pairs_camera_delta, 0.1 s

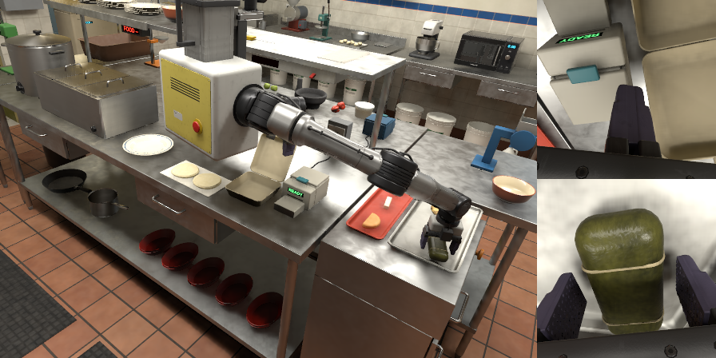R 561 221 1257, -6 86 51, 97 17 -17, 83. L 73 -100 1403, -7 86 51, -56 -46 69, 0. Base. Camera 822, 7 -86 -51

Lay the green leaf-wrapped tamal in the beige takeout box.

R: position x=-1 y=+5 z=+3 rotation rx=+0.0 ry=+0.0 rz=-0.1 | L: position x=+0 y=+0 z=+0 grip=+1 | base forward=+0 left=+0 turn_left=+0.0
